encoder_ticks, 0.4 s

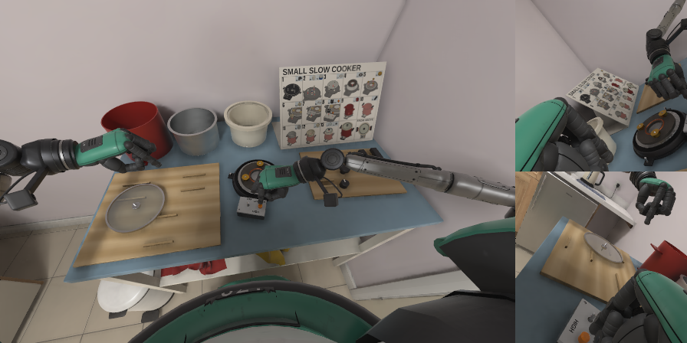R joints 47 66 -70 122 106 -36 -49, 339 -65 72, -3 34 -94, 19 93 32, 0, tips 21 44 80, 17 47 124, 6 44 74, -10 41 67, -22 38 59. L joints 4 48 5 114 111 -67 -58, 418 191 189, 18 -54 -82, -26 78 -57, 0, tips 21 -44 80, 18 -48 124, 6 -43 74, -10 -40 66, -22 -39 60. Torso joints 315. Base. Head -9 48. Camera 102 -12 515, 61 -10 -79, -16 -99 1
2587,2800,1248,3434,3260,1641,1495,0,21,44,80,17,47,124,6,44,74,-10,41,67,-22,38,59,2096,2595,2108,3340,3309,1282,1388,0,21,-44,80,18,-48,124,6,-43,74,-10,-40,66,-22,-39,60,315,0,0,2048,1945,2599

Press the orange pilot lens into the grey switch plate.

2578,2795,1247,3426,3262,1646,1483,0,22,45,81,17,48,124,6,44,75,-10,40,67,-22,38,59,2096,2595,2108,3340,3309,1283,1388,0,21,-44,80,17,-47,124,7,-43,74,-10,-40,66,-22,-39,60,315,0,0,2048,1945,2599
